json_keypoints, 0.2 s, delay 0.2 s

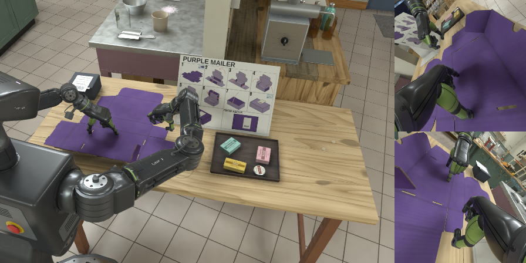R 599 -174 46, 0 5 -100, 21 98 5, 29, tips 16 16 107, 16 78 107, 6 44 74, -10 40 66, -22 39 59. L 525 55 14, 1 -1 -100, -29 96 -1, 68, tips 16 11 122, 15 -101 125, 6 -44 74, -10 -40 66, -22 -39 60. Base. Camera -376 -567 1051, 70 17 -70, 28 -96 5
{"right": {"points": [599.0, -180.2, 165.7, 593.5, -198.4, 44.7, 603.6, -150.4, 47.0], "thumb": [15.9, 16.5, 107.0], "index": [16.0, 77.6, 107.2], "middle": [6.1, 43.6, 74.1], "ring": [-9.9, 40.0, 65.9], "little": [-21.5, 39.3, 59.2]}, "left": {"points": [523.4, 56.4, 133.8, 512.0, 97.3, 13.3, 537.2, 13.2, 14.4], "thumb": [15.8, 10.6, 122.1], "index": [15.4, -100.7, 125.2], "middle": [6.1, -43.7, 74.3], "ring": [-10.0, -39.8, 66.0], "little": [-21.6, -39.2, 60.0]}, "base": [0.0, 0.0, 0.000]}

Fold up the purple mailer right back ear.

{"right": {"points": [612.5, -194.8, 114.1, 610.7, -208.1, -7.7, 619.5, -160.0, -3.2], "thumb": [15.9, 16.6, 107.0], "index": [15.5, 77.6, 107.2], "middle": [6.1, 43.7, 74.0], "ring": [-9.9, 40.2, 65.7], "little": [-21.0, 39.3, 59.7]}, "left": {"points": [521.9, 55.0, 124.6, 510.9, 91.2, 5.1, 531.6, 21.6, 4.2], "thumb": [18.6, 8.6, 123.0], "index": [17.3, -92.2, 126.5], "middle": [6.1, -43.7, 74.2], "ring": [-10.0, -39.9, 65.9], "little": [-21.5, -39.2, 59.9]}, "base": [-0.1, 0.1, 0.000]}
